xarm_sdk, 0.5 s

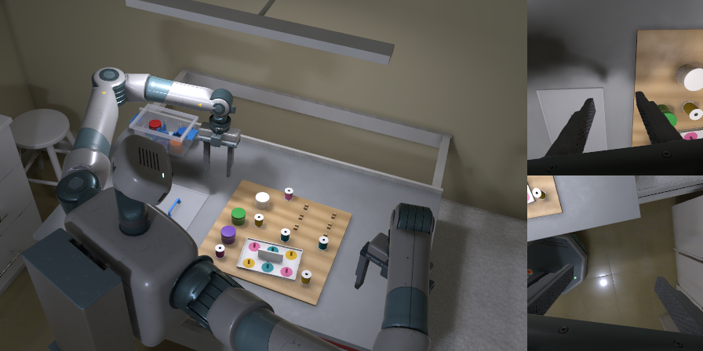R 334 -503 362, 0 0 -100, 0 -100 0, 128. L 574 242 120, -12 -5 -99, 43 -90 0, 64. Base. Camera -430 -724 1431, 57 44 -69, 64 -77 4
right.set_servo_cartesian([333.8, -502.6, 362.5, -180.0, 0.2, 0.0])
right.set_gripper_position(850)
left.set_servo_cartesian([574.0, 242.0, 120.3, -179.8, 7.6, 25.5])
left.set_gripper_position(427)
base.move(0.0, 0.0, 0.0)

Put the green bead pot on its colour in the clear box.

right.set_servo_cartesian([333.9, -503.2, 362.1, -179.9, 0.1, 0.0])
left.set_servo_cartesian([542.1, 119.6, 102.8, -180.3, 8.0, 12.2])
base.move(-0.1, -0.1, 0.0)
